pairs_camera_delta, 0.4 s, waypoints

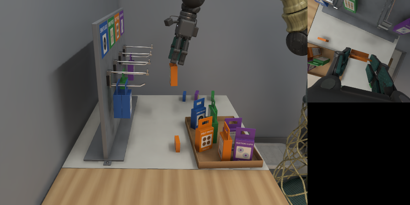R 89 -174 1098, -23 90 36, -7 -38 92, 55. Camera 522, -1 -92 -38

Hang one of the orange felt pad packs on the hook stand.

position x=-71 y=+0 z=+24 rotation rx=+0.3 ry=+4.6 rz=+3.5 grip=-2
